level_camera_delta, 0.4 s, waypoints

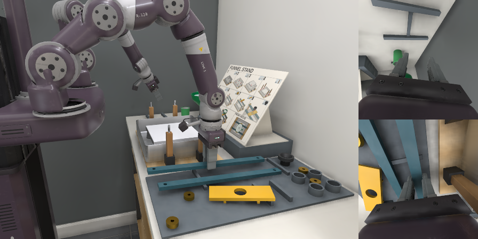R 98 362 683, 0 100 0, -28 0 96, 23. L -126 260 1309, 34 82 47, -40 -33 85, 50. Base. Camera 406, 0 30 96, 100 1 0

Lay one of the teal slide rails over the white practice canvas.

R500464500500500500477 L499500500 B500500500
